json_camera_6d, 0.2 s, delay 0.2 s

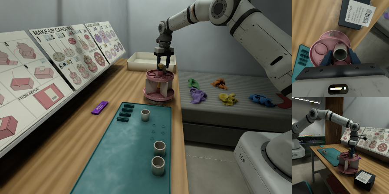R 107 -190 919, -2 87 50, 90 -20 39, 53. Camera 483, 2 -87 -50
{"arm": {"position": [0.107, -0.190, 0.919], "rotation": [-0.443, -0.454, 0.773, 0.896, -0.204, 0.394], "gripper": 0.053}}

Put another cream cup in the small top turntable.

{"arm": {"position": [0.099, -0.239, 0.879], "rotation": [-0.451, -0.453, 0.769, 0.892, -0.208, 0.401], "gripper": 0.053}}
